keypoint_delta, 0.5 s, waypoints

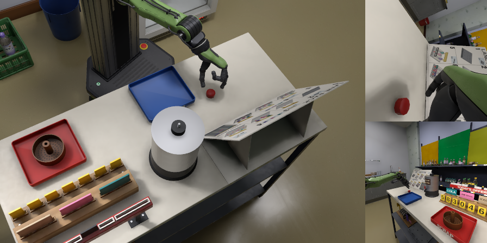R 210 1127 758, -1 82 -57, 100 0 -3, 34, tips 15 13 125, 15 81 125, 7 43 74, -10 40 66. Base. Camera 2058, 8 88 47, 100 -9 0

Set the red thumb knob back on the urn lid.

R500528500506501501495501501t500504500i500496500m500500499r500500500
